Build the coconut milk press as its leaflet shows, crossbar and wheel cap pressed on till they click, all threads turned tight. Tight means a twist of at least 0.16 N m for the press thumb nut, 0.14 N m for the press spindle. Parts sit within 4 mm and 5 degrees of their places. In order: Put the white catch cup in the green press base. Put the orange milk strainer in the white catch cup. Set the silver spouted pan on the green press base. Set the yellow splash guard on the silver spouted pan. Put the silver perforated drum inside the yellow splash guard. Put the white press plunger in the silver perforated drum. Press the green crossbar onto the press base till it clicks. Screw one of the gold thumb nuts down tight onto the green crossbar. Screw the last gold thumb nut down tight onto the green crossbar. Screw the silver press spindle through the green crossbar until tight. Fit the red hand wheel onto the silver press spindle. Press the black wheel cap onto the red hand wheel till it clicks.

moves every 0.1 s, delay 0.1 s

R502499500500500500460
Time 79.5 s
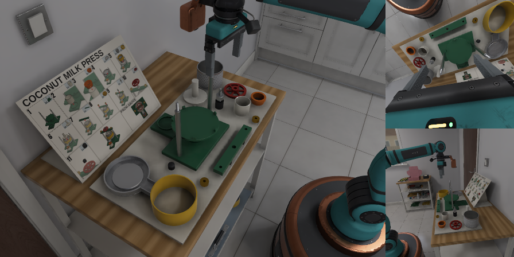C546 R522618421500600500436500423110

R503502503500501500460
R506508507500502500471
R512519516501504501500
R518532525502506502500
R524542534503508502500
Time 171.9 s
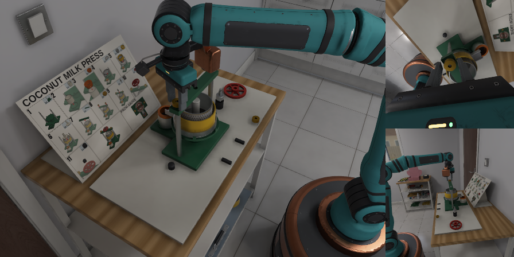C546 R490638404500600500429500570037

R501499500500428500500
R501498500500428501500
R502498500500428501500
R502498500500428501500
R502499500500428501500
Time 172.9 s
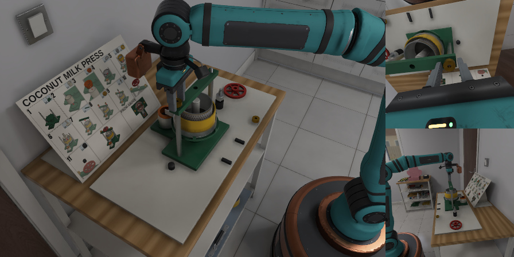C546 R490638404500600500464500407037

R502498500500428501500
R502499500500428500500
R501499500500428500500
R501499500500428500500
R501499500499428500500
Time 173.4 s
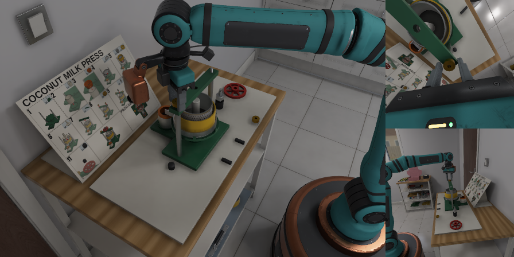C546 R490638404500600500559500419037

R502498500500428500500
R502498501500428500500
R502498501500428500500
R501499501500428500500
R501499500500428499500
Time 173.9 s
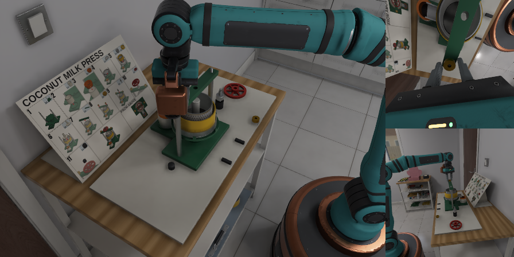C546 R490638404500600500600500505037

R501499500500428500500
R501498500500432500500
R502498500500450500500
hold
hold
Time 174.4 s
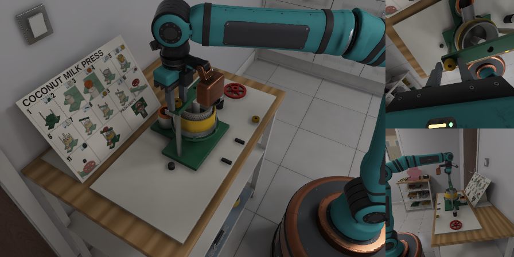C546 R490638404500600500559500581037

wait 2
R501499500500500500500
hold
R501499500500512500463
R501498500500533500500
R501498500500553500500
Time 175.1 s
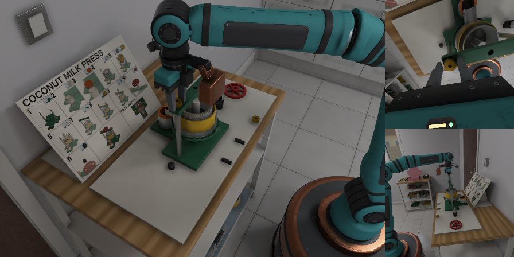C546 R490638404501600500559499581027

R501498500500566500500
R501498500500571500500
R501498500500572500500
R501498500500572500500
R501498500500572500500
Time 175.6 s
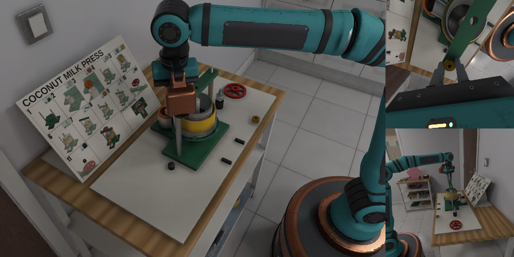C546 R490638404501600500600499504026

R501498500500572500500
R501498500500572500500
R501498500500572500500
R501498500500572500500
R501498500500572500500
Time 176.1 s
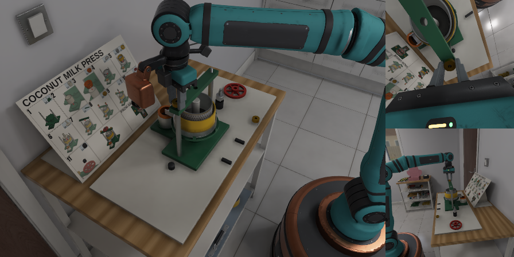C546 R490638404500600499558499419026

R501498500500572500500
R501498500500572500500
R501498500500572500500
R501499500500572500500
R501499501500572500500
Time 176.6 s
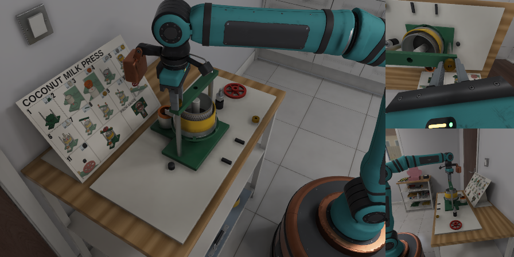C546 R490638404500600499464499407026

R501499501500572500500
R501499501500572500500
R501499500501572500500
R501499500501573500500
R501499500500573500500
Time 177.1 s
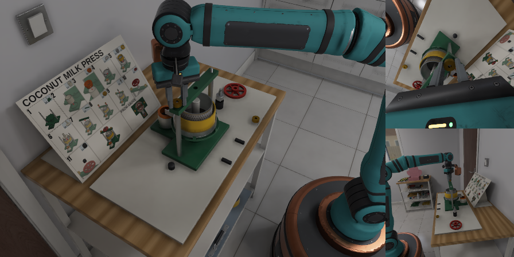C546 R490638404499600500402499479026

R501499500500572500500
R501499500500572500500
R502499500500572500500
R502499500500572500500
R502499500500572500500
